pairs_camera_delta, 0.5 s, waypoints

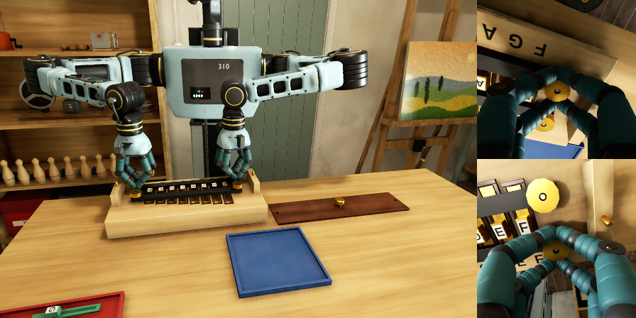R -265 57 765, -1 91 40, -100 -1 0, 0, tips 19 -7 129, 19 6 129, -19 5 129, -19 -6 129. L -14 39 809, -1 91 40, 88 -19 44, 0, tips 19 7 130, 19 -6 130, -19 -6 130, -19 7 130. Base. Camera 442, 1 -92 -40

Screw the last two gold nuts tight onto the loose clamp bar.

R: position x=+0 y=-2 z=-2 rotation rx=+0.3 ry=-68.4 rz=-29.9 grip=+14 thumb thumb_x=+0 thumb_y=-9 thumb_z=+2 index index_x=+0 index_y=+10 index_z=+2 middle middle_x=+0 middle_y=+10 middle_z=+2 ring ring_x=+0 ring_y=-9 ring_z=+2 | L: position x=+0 y=-1 z=-1 rotation rx=+0.7 ry=-68.0 rz=-29.8 grip=+13 thumb thumb_x=-1 thumb_y=+8 thumb_z=+1 index index_x=+0 index_y=-9 index_z=+2 middle middle_x=+0 middle_y=-9 middle_z=+1 ring ring_x=+0 ring_y=+8 ring_z=+1 | base forward=+0 left=+0 turn_left=+0.0
